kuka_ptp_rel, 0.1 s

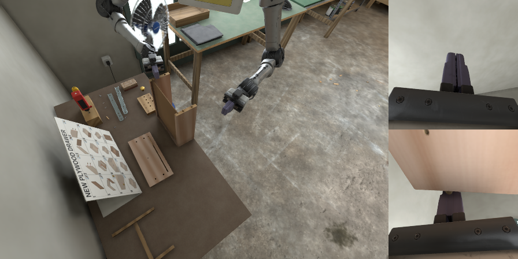R joints 13 55 -67 121 -85 -35 121, 396 -159 1109, 82 57 4, -57 82 -1, 0. L joints -3 25 -16 110 40 -10 -17, 519 197 1121, 90 -43 0, 43 90 0, 0. Torso joints 584. Base. Camera 1007 170 1700, -52 -10 -85, -27 96 5

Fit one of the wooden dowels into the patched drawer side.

R: PTP_REL {A1 0.87, A2 0.46, A3 -1.18, A4 0.40, A5 0.46, A6 -0.73, A7 -0.16}
R: GRIP(0.4)
L: PTP_REL {A1 -0.08, A2 -0.15, A3 0.34, A4 0.45, A5 -0.12, A6 -0.56, A7 0.08}
L: GRIP(5.0)
SET_torso({t1 -2.7})
